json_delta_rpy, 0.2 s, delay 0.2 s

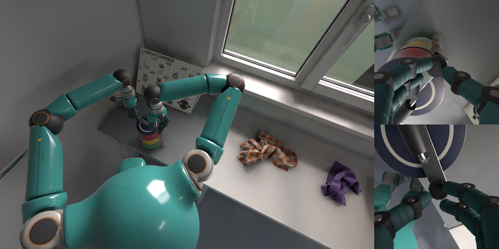R 318 -181 228, 0 0 -100, 27 -96 0, 11, tips 0 -15 145, 12 15 147, -12 11 146. L 446 -100 225, -1 -2 -100, 94 -33 0, 16, tips 0 15 146, 12 -13 146, -12 -24 151. Base. Camera -151 -88 997, 47 -24 -85, -41 -91 4

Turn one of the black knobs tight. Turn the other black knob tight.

{"right": {"position": {"x": -0.6, "y": -1.0, "z": 1.4}, "rotation": {"roll": -0.1, "pitch": -0.3, "yaw": 24.2}, "grip": 0.10, "index": {"index_x": 0.0, "index_y": -20.2, "index_z": -5.3}, "middle": {"middle_x": 0.0, "middle_y": 4.4, "middle_z": 1.6}}, "left": {"position": {"x": 0.1, "y": 0.7, "z": 0.0}, "rotation": {"roll": 0.3, "pitch": 0.2, "yaw": 24.2}, "grip": 0.09, "index": {"index_x": 0.0, "index_y": -2.2, "index_z": 1.3}, "middle": {"middle_x": 0.0, "middle_y": 6.7, "middle_z": -2.2}}}
